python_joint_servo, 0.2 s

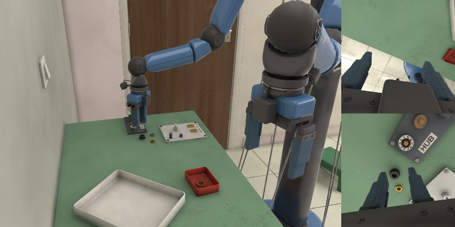R joints 8 19 63 2 -80 -129, 541 -275 70, 3 3 -100, -87 -50 -4, 38. L joints 25 40 73 0 -114 -25, 596 456 327, 0 0 -100, 0 -100 0, 94. Torso joints 845. Base. Camera 988 793 631, -44 -80 -42, -88 48 0
right.servo_j([0.145, 0.325, 1.094, 0.035, -1.395, -2.246])
right.gripper.move(0.038)
left.servo_j([0.437, 0.706, 1.278, 0.000, -1.983, -0.437])
left.gripper.move(0.094)
torso.move(0.845)
base.move(0.000, 0.000, 0.000)

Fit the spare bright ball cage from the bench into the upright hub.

right.servo_j([0.223, 0.387, 0.995, 0.002, -1.375, -2.161])
